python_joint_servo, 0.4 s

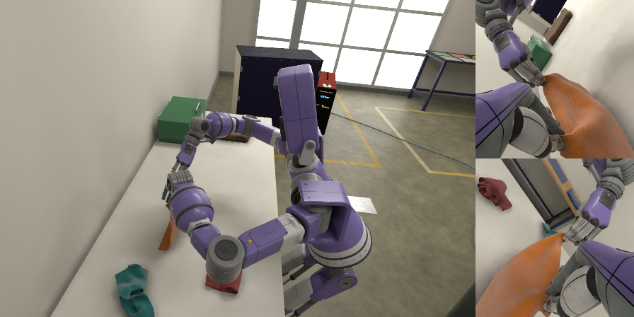R joints 103 54 -66 102 99 -62 -53, 547 -140 229, 38 3 -92, 2 100 4, 0, tips 16 37 125, 20 52 126, 8 51 127, -12 47 122. L joints 112 41 -78 103 90 -55 -35, 546 29 229, 38 -3 -92, -2 100 -5, 0, tips 15 -41 124, 21 -54 127, 5 -42 123, -13 -47 122. Torso joints 418. Base. Camera 318 872 991, -1 -84 -54, -99 -5 9
right.servo_j([1.798, 0.947, -1.147, 1.784, 1.721, -1.076, -0.918])
right.gripper.move(0.000)
right.move_thumb(0.016, 0.037, 0.125)
right.move_index(0.020, 0.052, 0.126)
right.move_middle(0.008, 0.051, 0.127)
right.move_ring(-0.012, 0.047, 0.122)
left.servo_j([1.954, 0.717, -1.359, 1.797, 1.565, -0.952, -0.611])
left.gripper.move(0.000)
left.move_thumb(0.015, -0.041, 0.124)
left.move_index(0.021, -0.054, 0.127)
left.move_middle(0.005, -0.042, 0.123)
left.move_ring(-0.013, -0.047, 0.122)
torso.move(0.418)
base.move(0.000, 0.000, 0.000)

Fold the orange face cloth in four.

right.servo_j([1.761, 0.989, -1.150, 1.857, 1.708, -1.047, -0.889])
right.move_thumb(0.019, 0.075, 0.105)
right.move_index(0.019, 0.030, 0.115)
right.move_middle(0.005, 0.038, 0.119)
left.servo_j([1.930, 0.744, -1.371, 1.864, 1.531, -0.938, -0.563])
left.move_thumb(0.020, -0.077, 0.105)
left.move_index(0.019, -0.028, 0.115)
left.move_middle(0.005, -0.037, 0.119)
